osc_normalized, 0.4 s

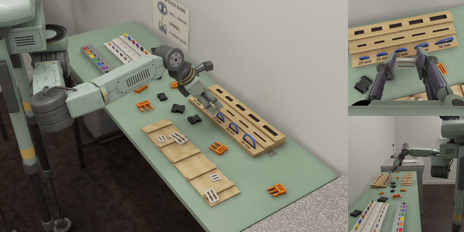R 716 -229 109, 60 5 -80, 9 -100 0, 44. Base. Camera 306 -1285 901, 21 77 -60, 97 -26 0

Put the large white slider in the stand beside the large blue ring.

[0.376, -0.150, -0.049, 0.078, -0.564, 0.154, 0.40, 0.000, 0.000, 0.000]
